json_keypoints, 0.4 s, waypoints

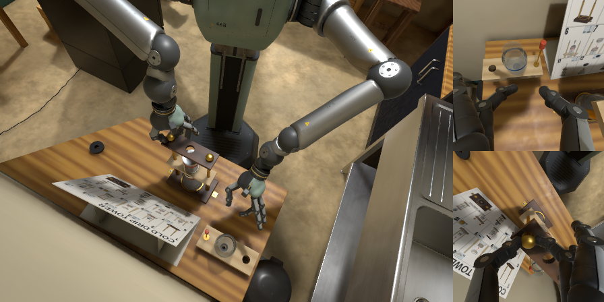R 507 -153 327, 0 0 -100, -59 81 0, 18, tips 0 -19 144, 23 78 145, 0 17 146, -23 80 145. L 656 91 174, 56 -31 -76, -49 -87 -1, 35, tips 0 27 144, 23 -102 129, 0 -26 147, -23 -102 129. Base. Camera 900 13 1039, -46 2 -89, -13 99 9
{"right": {"points": [507.6, -152.8, 447.1, 518.4, -167.9, 327.1, 496.3, -137.4, 327.2], "thumb": [0.0, -18.8, 144.0], "index": [23.0, 77.7, 145.3], "middle": [0.0, 16.6, 145.9], "ring": [-23.0, 79.7, 144.7]}, "left": {"points": [587.8, 128.2, 265.9, 642.0, 66.5, 174.2, 669.2, 114.7, 174.5], "thumb": [0.0, 27.1, 144.5], "index": [23.0, -102.5, 129.3], "middle": [0.0, -25.9, 146.5], "ring": [-23.0, -102.2, 129.1]}, "base": [0.0, 0.0, 0.000]}

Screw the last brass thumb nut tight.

{"right": {"points": [505.8, -152.5, 448.2, 503.9, -164.3, 328.3, 508.8, -141.7, 328.2], "thumb": [0.0, 13.0, 126.6], "index": [23.0, 77.3, 145.5], "middle": [0.0, -29.6, 114.2], "ring": [-23.0, 79.2, 144.9]}, "left": {"points": [587.4, 128.3, 266.4, 641.6, 66.6, 174.6, 669.0, 114.9, 175.0], "thumb": [0.0, 27.9, 144.3], "index": [23.0, -102.2, 129.4], "middle": [0.0, -26.0, 145.8], "ring": [-23.0, -101.9, 129.9]}}
